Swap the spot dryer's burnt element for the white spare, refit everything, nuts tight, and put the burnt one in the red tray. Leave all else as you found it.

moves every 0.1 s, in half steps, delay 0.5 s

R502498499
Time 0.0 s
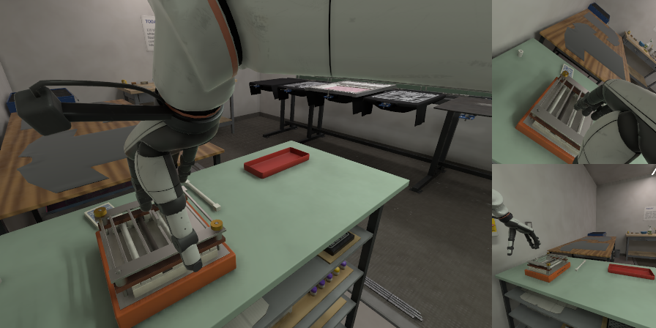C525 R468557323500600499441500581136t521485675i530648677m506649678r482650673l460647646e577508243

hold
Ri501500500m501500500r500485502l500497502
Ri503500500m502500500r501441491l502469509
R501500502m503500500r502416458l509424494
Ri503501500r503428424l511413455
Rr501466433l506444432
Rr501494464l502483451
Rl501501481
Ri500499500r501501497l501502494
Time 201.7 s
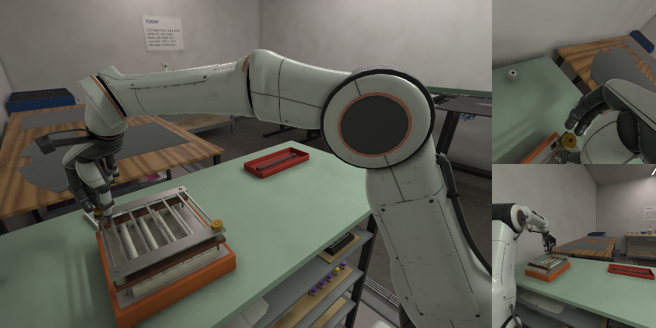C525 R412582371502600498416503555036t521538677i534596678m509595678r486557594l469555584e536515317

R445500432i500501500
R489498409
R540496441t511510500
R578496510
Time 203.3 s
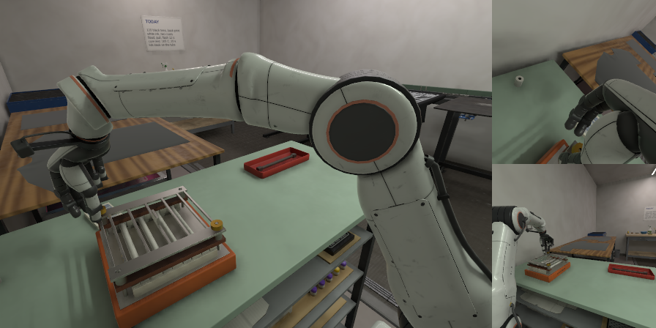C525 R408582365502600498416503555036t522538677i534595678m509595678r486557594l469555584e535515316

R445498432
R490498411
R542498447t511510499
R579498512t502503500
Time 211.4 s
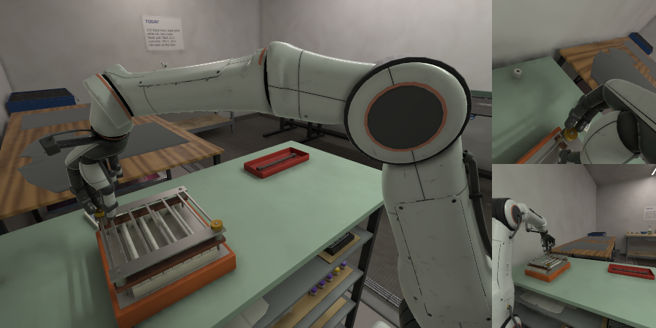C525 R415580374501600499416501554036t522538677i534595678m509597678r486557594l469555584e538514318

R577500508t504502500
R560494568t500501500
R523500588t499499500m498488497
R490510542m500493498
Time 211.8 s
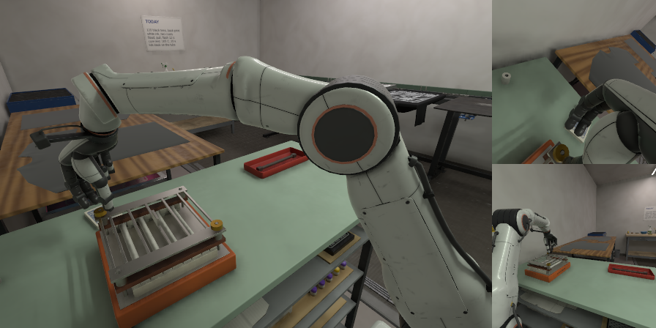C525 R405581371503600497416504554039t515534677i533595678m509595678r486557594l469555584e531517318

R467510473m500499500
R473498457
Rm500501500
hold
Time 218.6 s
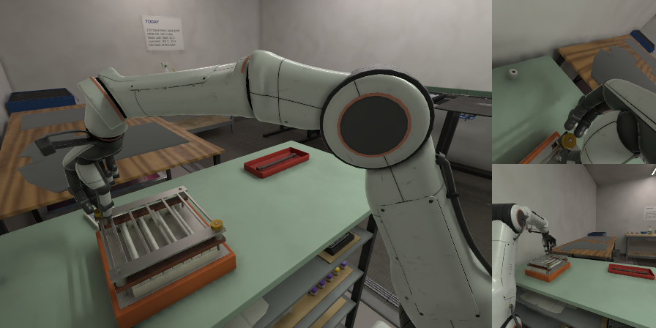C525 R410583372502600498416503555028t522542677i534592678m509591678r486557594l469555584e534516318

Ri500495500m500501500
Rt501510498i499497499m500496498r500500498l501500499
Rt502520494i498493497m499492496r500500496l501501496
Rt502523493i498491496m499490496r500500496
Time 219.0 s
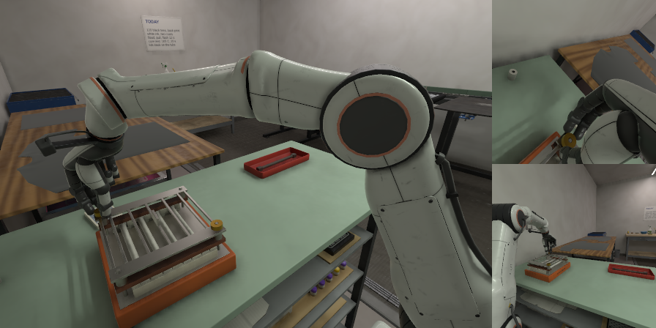C525 R410583372502600498416503555020t521545677i534587678m509585678r486557594l469555584e534516318

R502498499500510500500t502518495i498492497m500493497r500500496l501501496
R502498499500522500500i498491497m500493497r500500496l501501497
R502496499500530500500t502520494i498492497m500492496r500500496l501501497
R503496501502534499500t503522493i498491497m499490496r500501496l500501497
R503496501502538499500t505524492i498489497m499488495r500501496l500501497
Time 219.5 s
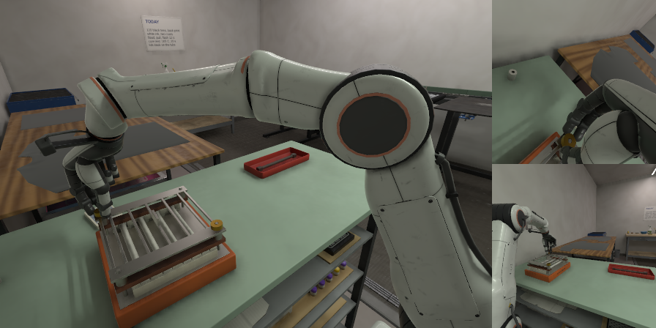C525 R410583372502600498416503555017t521546676i534586678m509583677r486557591l470556582e534516318

R503496501502538499500r500501496l500501497
R503498501500538500500t508524493r499501496l500501497
R504498500499538498500t510524492l500501497
R504498500501532497500r499502498
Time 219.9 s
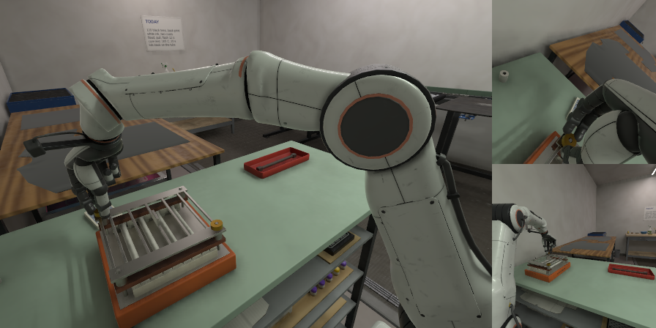C525 R410583372501600497427503568016t519547676i534584677m509584677r486557587l470557578e533516317

R500498500501524497500
R499498498500516500500t511524493i497489496m500493497r500502499l500500499
R499498498500506500500
Rt513524492r500502499
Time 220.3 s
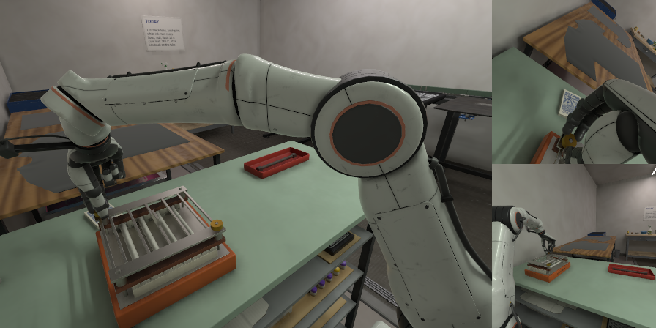C525 R410583372500600497446503584015t516547676i534583678m508584678r486558582l470558574e531517316

hold
Rt510518495i498491497m500495498
R500496500t503506499i499497499m500498499r500499500
Rt500499500i500501500m500501500
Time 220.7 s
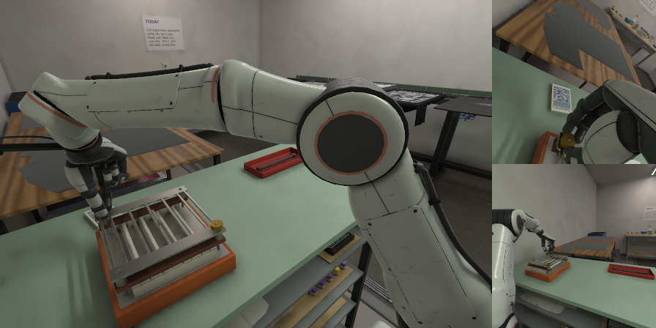C525 R410583372500600497463503593013t515548676i534584678m508580677r486560580l469559572e527519315

Rt500499500m500501500
Rt501499500i500502500m500502500
R501496497t501498500i500502500m500503500
Rt502495500i500506500m500508500r500499502l500499502
Rt505491500i500509500m501513500r500496504l500499504
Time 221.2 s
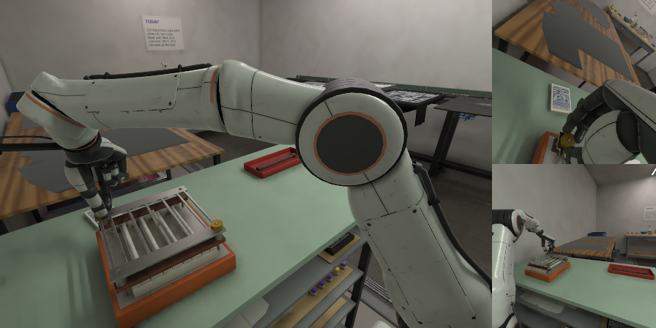C525 R410582372501600497463503593015t515547676i534584678m508581677r486560580l469559572e526519315

R502484499t505493500m501513500r500498509l501498504
R504466500t504497500m501506501r500499506l501498508
R510444498t502500500r500500504l501499505
R515432495r500500503l501499504
R531428486i499500500m500499500r500500503l501500502
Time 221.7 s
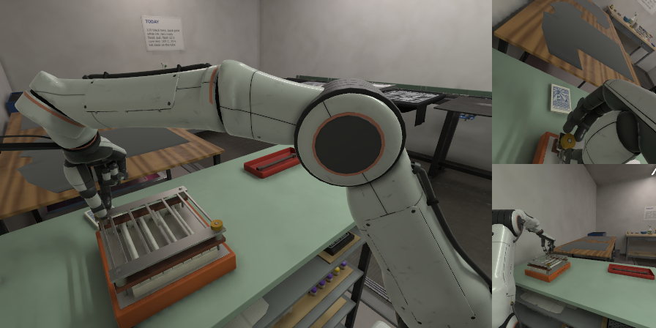C525 R410582372500600497463503593025t516542676i534589678m508587677r486559581l468558573e526519315

R551434476t501500500r500500503l500500502
R569440468r500500503l500500503
R580446463r500500503
R584450462
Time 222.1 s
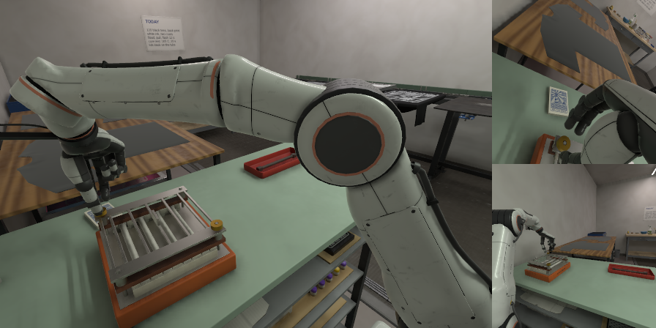C525 R411574372500600497463503593037t520537676i534595678m509596678r486557588l469556580e527519315

R582452462
R569460468
R551470476
R529484487
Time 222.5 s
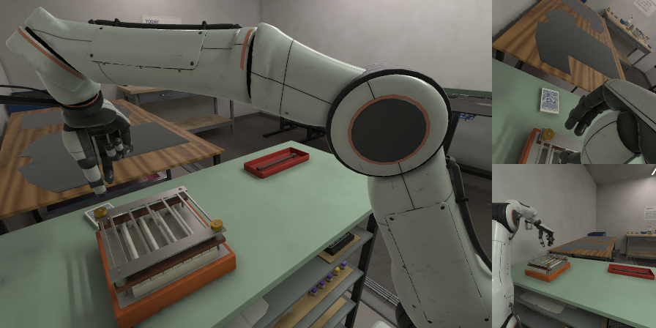C525 R422560367500600497463502593037t521537676i533595678m509595678r486557592l469556583e540512311

hold
hold
hold
hold
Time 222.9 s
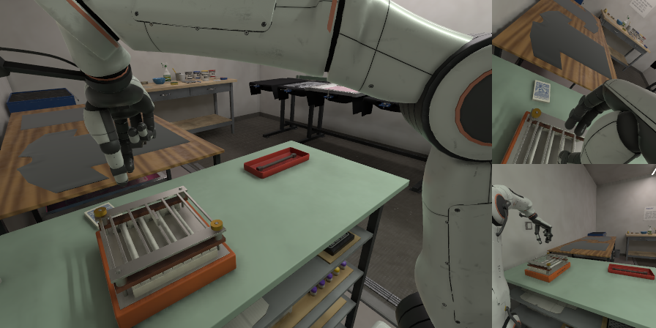C525 R437552360499600498463502593037t521537676i533595678m509595678r486557593l469556584e552509307

hold
hold
hold
hold
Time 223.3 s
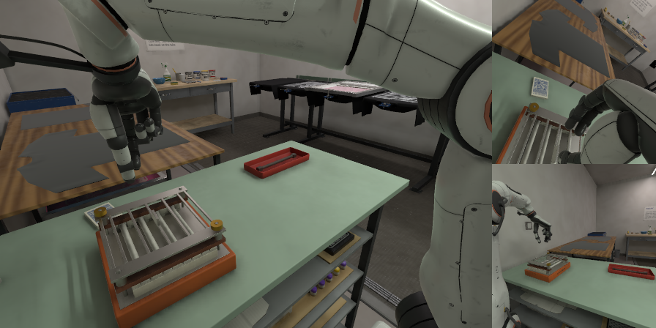C525 R440550359500600497463503593037t521537676i533595678m509595678r486557593l469556584e555508306

hold
hold
hold
hold
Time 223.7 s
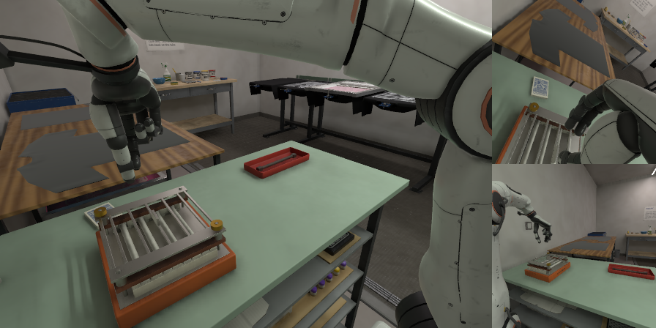C525 R440550359501600497463503593037t521537676i533595678m509595678r486557593l469556584e555508306

hold
hold
hold
hold
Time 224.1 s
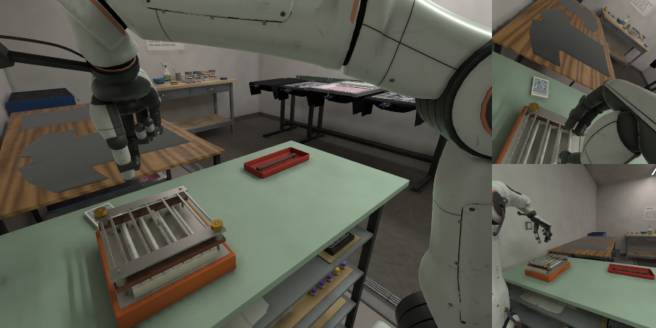C525 R440550359501600497463503593037t521537676i533595678m509595678r486557593l469556584e555508306

done
